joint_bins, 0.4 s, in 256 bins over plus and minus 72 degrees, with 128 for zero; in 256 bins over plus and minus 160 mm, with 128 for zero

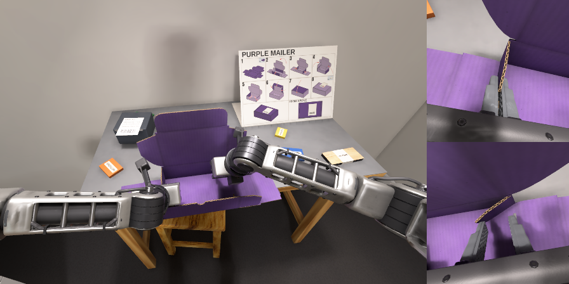R joints 41 33 -62 106 32 -75 59, 474 -96 821, 45 16 -88, 8 -99 -14, 33. L joints 64 30 -106 110 12 -76 101, 459 87 805, 69 1 -72, 1 -100 0, 3. Torso joints 420. Base. Camera 121 -12 1298, 72 -11 -69, -15 -99 0

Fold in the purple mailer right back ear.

127 130 130 130 130 129 126 78 128 128 128 128 128 128 128 0 128 128 128 128
